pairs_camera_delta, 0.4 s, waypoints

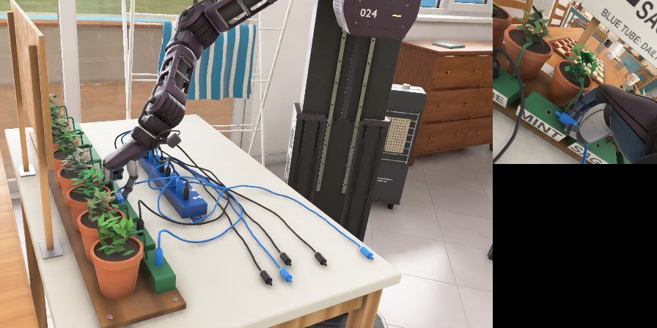R -264 65 992, -9 96 27, -88 5 -48, 8, tips 12 30 103, 20 52 105, 5 51 104, -8 34 52, -17 34 46. Base. Camera 536, 9 -91 -40

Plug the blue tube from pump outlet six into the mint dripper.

position x=-1 y=-1 z=+2 rotation rx=+0.1 ry=+0.0 rz=+0.0 grip=-8 thumb thumb_x=+1 thumb_y=+2 thumb_z=-1 index index_x=+0 index_y=-3 index_z=-1 middle middle_x=+0 middle_y=-1 middle_z=+0 ring ring_x=+0 ring_y=+0 ring_z=-3 little little_x=+0 little_y=+0 little_z=+0 | base forward=+0 left=+0 turn_left=+0.0
